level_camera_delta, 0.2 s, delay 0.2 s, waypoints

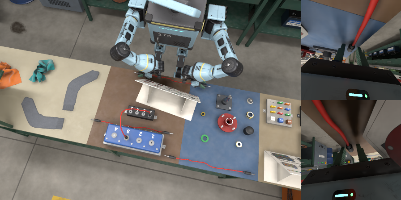R -88 1394 749, -68 72 14, -19 0 -98, 34. L 386 1394 653, 69 71 -13, 19 0 98, 34. Base. Camera 1410, -1 93 36, 100 1 0

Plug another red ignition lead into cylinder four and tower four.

R500500500500500500466 L500499499500500500466 B500500500
